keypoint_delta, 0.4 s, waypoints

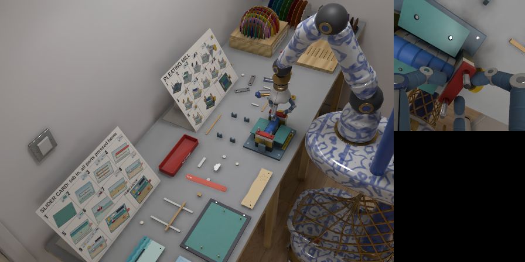R 244 1201 1179, 0 100 -4, 51 3 86, 41, tips 0 -29 132, 24 14 132, -24 14 132. Base. Camera 1290, -7 73 68, 100 9 0

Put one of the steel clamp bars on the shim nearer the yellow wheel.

R500476500497500496502500504t500499500i501500500m499501500 B500500500
